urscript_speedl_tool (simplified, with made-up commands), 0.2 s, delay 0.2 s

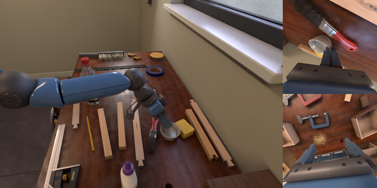R 88 331 -308, 0 100 0, -8 0 100, 94. L 105 468 417, 56 82 -10, -22 26 94, 7. Camera 1380, 1 62 79, 100 -1 0

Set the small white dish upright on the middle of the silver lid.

right: speedl(in_tool([0.000, 0.000, 0.000, 0.00, 0.00, 0.00]), a=5)
right: rq_move(0)
left: speedl(in_tool([-0.032, -0.014, -0.051, 0.00, 0.00, 0.00]), a=5)
left: rq_move(255)
